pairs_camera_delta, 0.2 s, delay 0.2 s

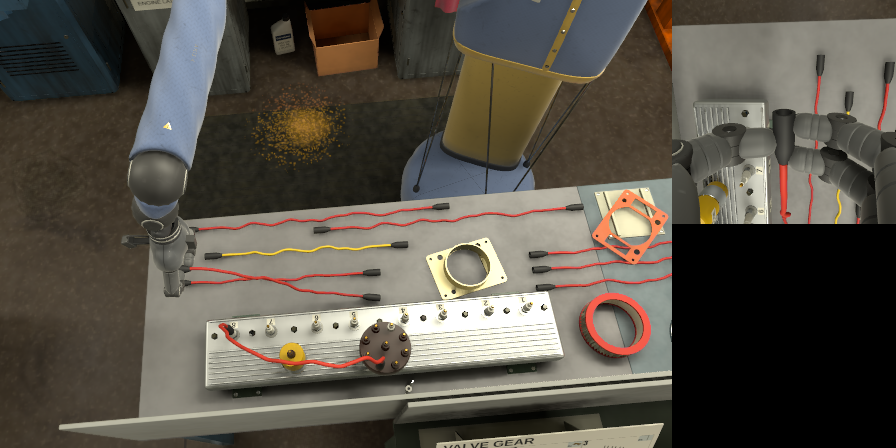R -329 100 1159, -8 49 87, -1 -87 49, 9, tips 0 -17 157, 15 15 159, -15 14 159. Base. Camera 1350, -3 -41 -91

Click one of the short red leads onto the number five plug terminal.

position x=+19 y=-44 z=-89 rotation rx=-1.6 ry=-1.2 rz=+1.9 grip=-9 thumb thumb_x=+0 thumb_y=+21 thumb_z=-13 index index_x=+0 index_y=-19 index_z=-10 middle middle_x=+0 middle_y=-18 middle_z=-10 | base forward=+0 left=+0 turn_left=+0.0
